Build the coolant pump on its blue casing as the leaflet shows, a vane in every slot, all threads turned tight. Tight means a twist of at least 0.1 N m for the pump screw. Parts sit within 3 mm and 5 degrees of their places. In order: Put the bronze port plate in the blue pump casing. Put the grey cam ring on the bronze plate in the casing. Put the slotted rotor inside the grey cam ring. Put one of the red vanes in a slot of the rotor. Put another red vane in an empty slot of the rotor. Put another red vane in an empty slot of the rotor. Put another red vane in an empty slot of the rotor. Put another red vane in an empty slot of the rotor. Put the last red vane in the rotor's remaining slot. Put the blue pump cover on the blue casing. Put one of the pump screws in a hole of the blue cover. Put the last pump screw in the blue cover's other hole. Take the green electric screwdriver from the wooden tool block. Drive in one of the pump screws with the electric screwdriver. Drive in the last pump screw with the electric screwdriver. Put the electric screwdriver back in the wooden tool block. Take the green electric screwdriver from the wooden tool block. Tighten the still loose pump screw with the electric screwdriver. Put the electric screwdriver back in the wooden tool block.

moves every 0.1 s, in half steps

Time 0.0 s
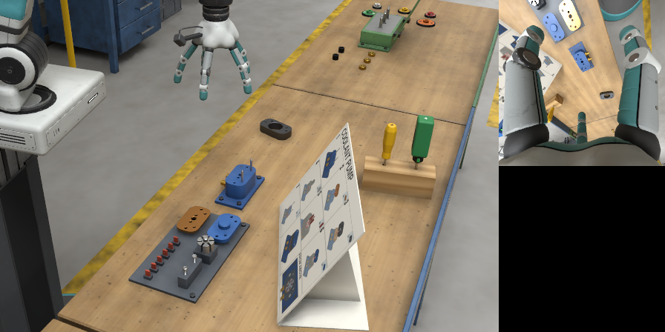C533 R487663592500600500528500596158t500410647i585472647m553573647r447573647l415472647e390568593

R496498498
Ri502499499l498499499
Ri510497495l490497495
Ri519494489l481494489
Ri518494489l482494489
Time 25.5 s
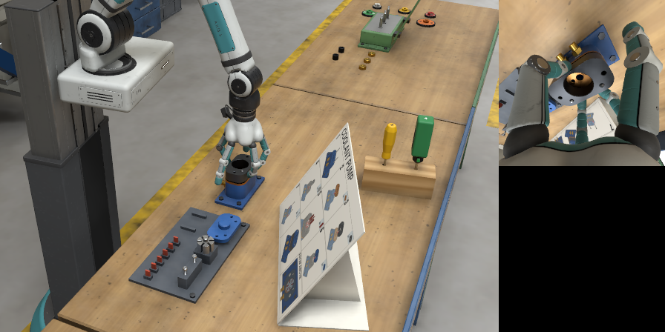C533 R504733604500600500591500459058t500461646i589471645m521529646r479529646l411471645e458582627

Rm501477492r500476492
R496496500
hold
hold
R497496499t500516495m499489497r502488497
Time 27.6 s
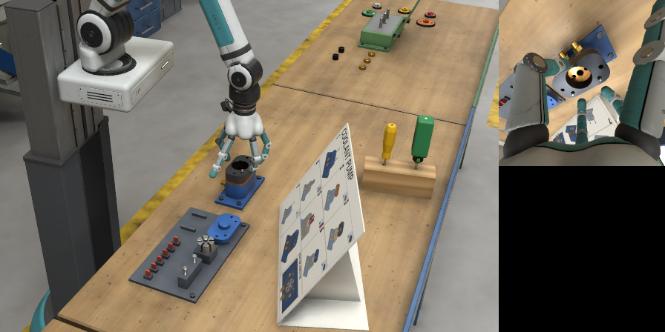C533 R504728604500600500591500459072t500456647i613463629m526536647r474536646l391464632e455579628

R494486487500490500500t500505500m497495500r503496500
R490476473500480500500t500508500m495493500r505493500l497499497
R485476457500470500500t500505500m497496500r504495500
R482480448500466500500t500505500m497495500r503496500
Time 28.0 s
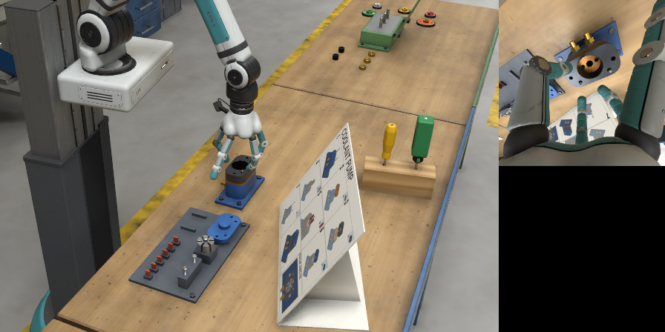C533 R502724598500600500597500476058t500463647i613463629m522530647r478530646l387463629e452578627

R480486442500466500500t500501500m499499500r500499500
R479490440500466500500t500507498i499501501m496495498r503495498l502501502
R478492441500464500500t500501500i500501500m499499500r501499500l500500501
R480494442498464501500t500502500m499498500r501499500
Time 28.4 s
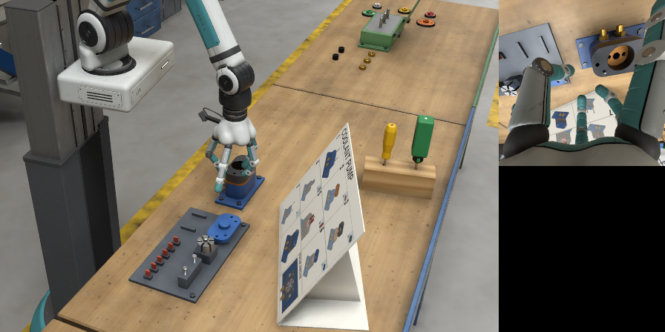C533 R498722584500600500600500503050t500467646i612464630m520527646r480527646l387463629e449578622

R479496443498466501500t500507498i497501502m496494498r504495499l504501503
R479498443500466500500t500499500i500499499m499500500r500501500l501500500
R479498440500466500500t500498501i501499499m501501501r500500501l498499498
R479500440500464500500m502503501l496499496
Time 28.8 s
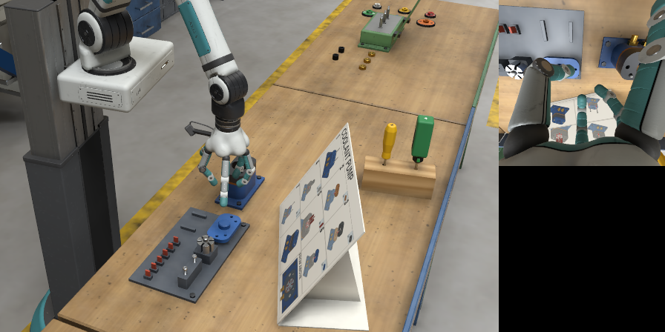C533 R494722571500600500596500529049t500468646i612463629m519526646r481527646l391464632e447580616

R480502442500464500500
R480502442498466501500l496499497
R479504443498466501500l496499496
R479504443500464500500
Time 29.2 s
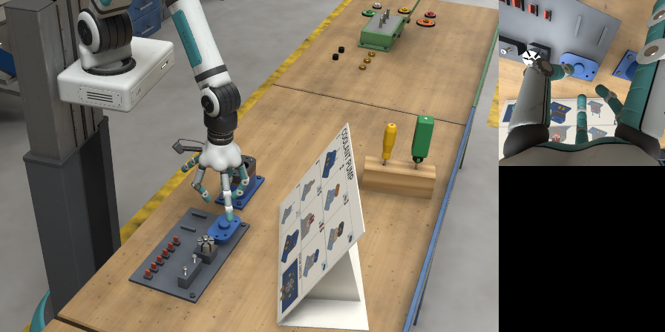C533 R489723558499600500584501554050t500467647i613463629m519527646r481527647l388464630e447583609

R480506442499464498500
R481510443499466498500
R480512444500466500500
R480514444498466501500
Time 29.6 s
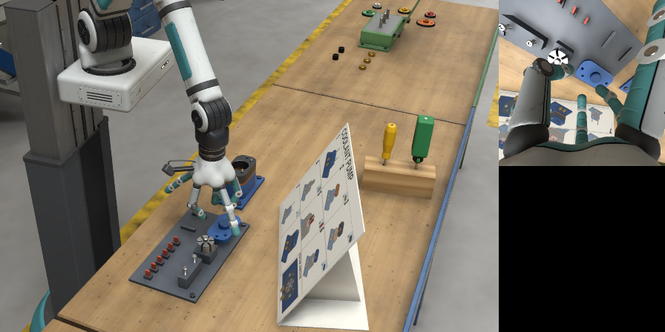C533 R485726545500600500567500574050t500467647i613463629m519527646r481527647l387464629e446587602

R481520446498466501500
R483524449500466500500
R485530460499468498500
R488534472499472498500
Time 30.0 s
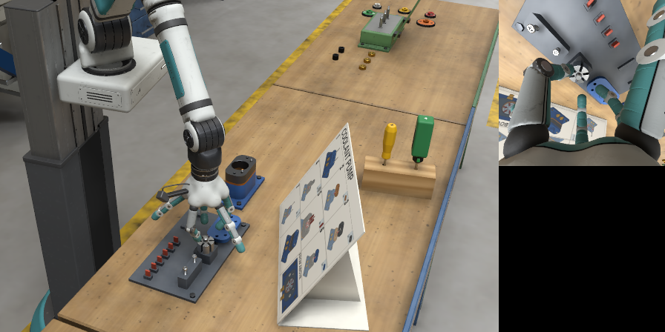C533 R482732535500600500546500589050t500467647i613463629m519527646r481527647l387464629e446593594

R493532485498482501500
R498526497498492501500
R499518503499496498500
R499512503
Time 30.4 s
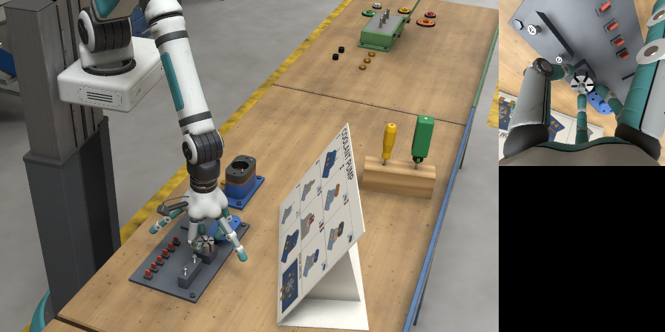C533 R482738534500600500540500592050t500467647i613463629m519527646r481527647l387464629e447597591

R498504501
R498500501
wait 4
R499498503
hold
hold
R498496504
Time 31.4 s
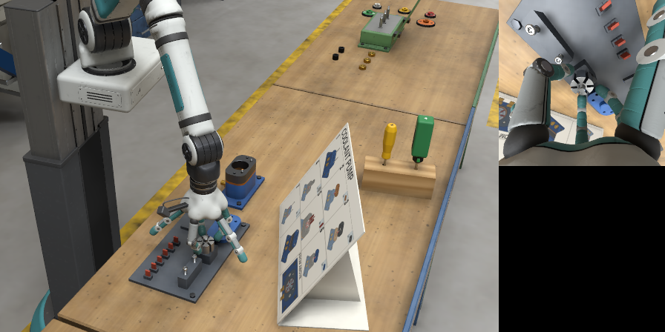C533 R482738534500600500540500591050t500467647i613463629m519527646r481527647l387464629e448598590

hold
R499498503
hold
hold
R498498501
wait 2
Rt500504500m498498500r502497500
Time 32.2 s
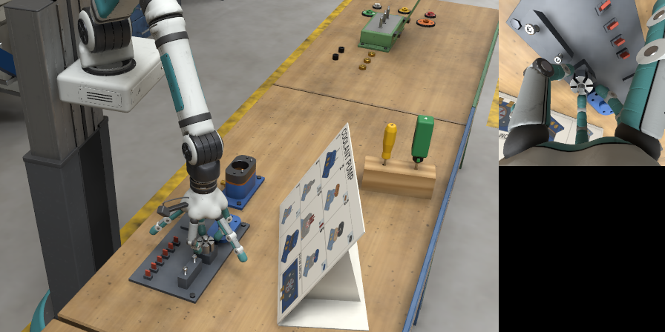C533 R482738534500600500540500591050t500467647i613463629m519527646r481527647l387464629e448597590

Rt500505500m497496500r503495500
R500498500t500505500r503495500
Rt500505500m497496500r503495500
Rt500505500m497496500r500500499
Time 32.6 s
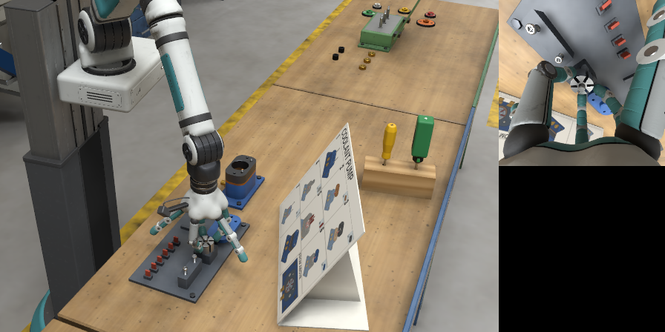C533 R482738534500600500540500591040t500473647i613463629m517523646r483523647l387464629e448597590

Rt500505500m497496500
Rt500503499m499498499r503496498l501500501
Rt500508495i496501504m496494496r507491496l504501503
Rt500512494i494502505m493491495r509488495l506502505
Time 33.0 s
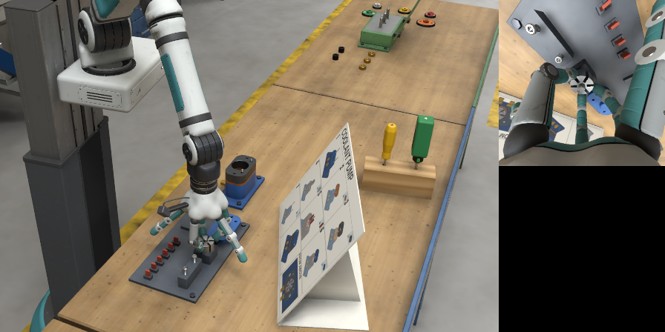C533 R482738534500600500540500591036t500476646i611464631m515521646r484522646l389464631e448598590

Ri494502505l506502505
R498492501i494502505r507490496l506502505
R498484501i494502505l506502505
R498474501i494502505r507490495l506502504
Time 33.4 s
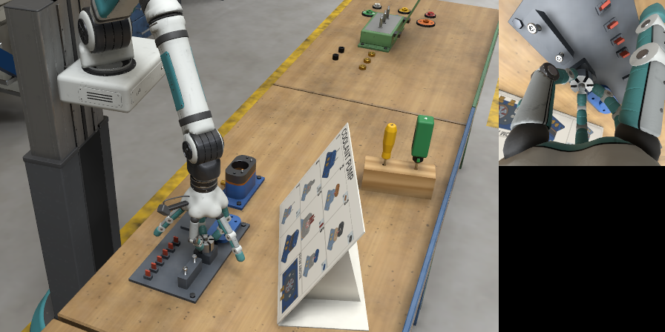C533 R482736534500600500540500591035t500476646i604466637m515521646r484521647l396466636e447597591

R498466501t500511494i494502504l506502504
R501456509500494500500t500513493i494502504m493491494r508489494l507502504
R504442521500484500500t500514492m492490494r509488493l506502504
R510438543498474501500t500516491i495502503m491488493r510486492l506502503
